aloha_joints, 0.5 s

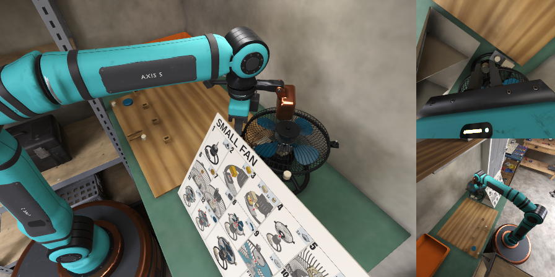R joints 16 3 89 0 87 27, 672 -171 177, 0 0 -100, 68 74 0, 17. Base. Camera 385 -523 637, 31 59 -74, 86 -51 -5
[0.274, 0.060, 1.552, 0.002, 1.523, 0.467, 0.15, 0.000, 0.000, 0.000]

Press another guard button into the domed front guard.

[0.274, 0.061, 1.567, 0.002, 1.509, 0.467, 0.00, 0.000, 0.000, 0.000]
